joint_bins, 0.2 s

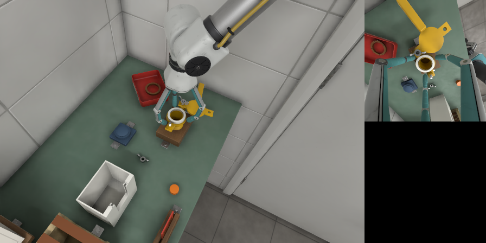R joints 41 102 -93 113 75 -40 -86, 229 -618 79, 0 0 -100, -25 97 0, 67, tips 0 -38 199, 33 19 199, -37 21 200. Torso joints 547. Base. Camera 220 -203 674, -1 -55 -83, -99 -9 8

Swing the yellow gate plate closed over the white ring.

130 135 133 135 132 121 126 94 128 128 128 128 128 128 131 127 128 128 128 128 128
